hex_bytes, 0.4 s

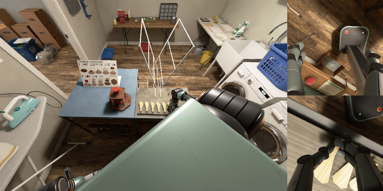R 263 834 399, 0 98 -20, -89 -9 -45, 1, tips 0 -10 145, 12 6 146, -12 10 147. L -309 673 -91, -4 100 -2, 81 4 59, 126, tips 0 75 145, 12 -74 147, -12 -74 147. Base. Camera 1684, 0 82 57, 100 0 0

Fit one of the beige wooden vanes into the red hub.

82680D738800800800FFF8008008008008008008007F17F2800800800800800800000800800800800800800800800800800800800
